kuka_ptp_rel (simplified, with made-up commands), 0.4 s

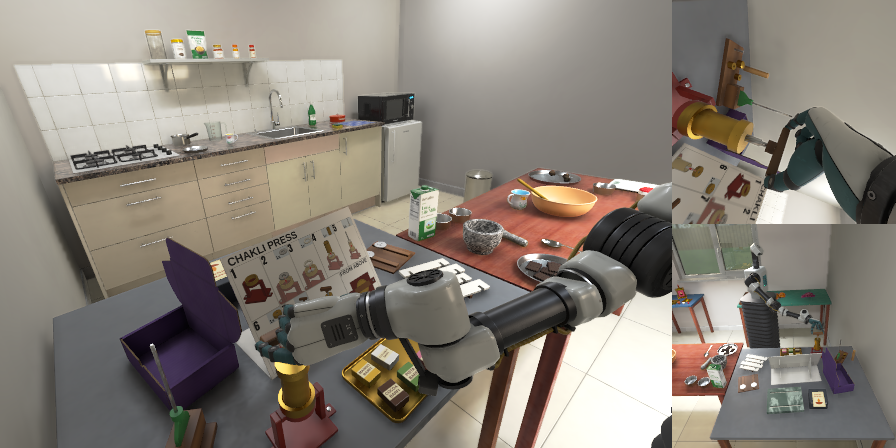R joints 41 5 40 -63 -30 0, 705 -392 245, 27 -87 -42, 96 29 1, 55, tips 15 0 124, 15 95 126, 6 45 63, -10 43 56, -22 42 51. Torso joints 456. Base. Camera 770 -4 594, -33 -85 -41, -93 38 -5

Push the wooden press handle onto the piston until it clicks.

PTP_REL {A1 0.16, A2 0.14, A3 -1.87, A4 -2.68, A5 0.82, A6 3.14}
GRIP(39.8)
